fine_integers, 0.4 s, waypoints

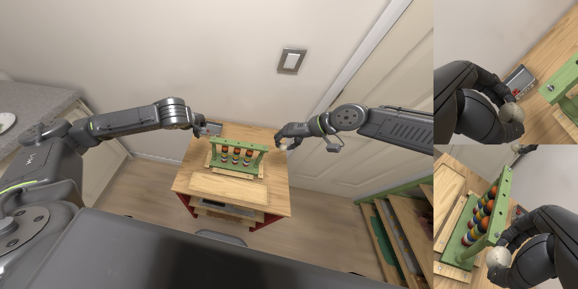R 473 -161 1037, 0 0 -100, 27 96 0, 21, tips 13 22 104, 20 57 105, 5 56 105, -9 36 47, -18 35 43. L 471 158 1036, 0 -1 -100, -99 11 0, 21, tips 13 -22 104, 19 -56 105, 6 -57 105, -8 -35 47, -18 -35 43. Base. Head 12 54. Camera 124 15 1467, 57 12 -81, 21 -98 0
47269,-16104,103696,4231,31106,-13,2147,1279,2212,10424,1958,5655,10514,519,5583,10499,-876,3558,4710,-1826,3511,4251,47057,15769,103569,20956,-23347,70,2142,1319,-2247,10430,1948,-5618,10523,557,-5680,10501,-801,-3512,4725,-1829,-3475,4265,0,0,0,2098,9437

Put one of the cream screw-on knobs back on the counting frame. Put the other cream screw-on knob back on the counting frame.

48647,-10406,104371,-135,31429,-57,660,1320,3490,10086,1955,5106,10364,532,4907,10322,-895,3576,4696,-1778,3464,4284,48477,10497,104332,23234,-21176,-28,643,1408,-3577,10092,1861,-5002,10377,537,-4963,10268,-809,-3488,4747,-1806,-3485,4247,4,-14,0,2094,9435
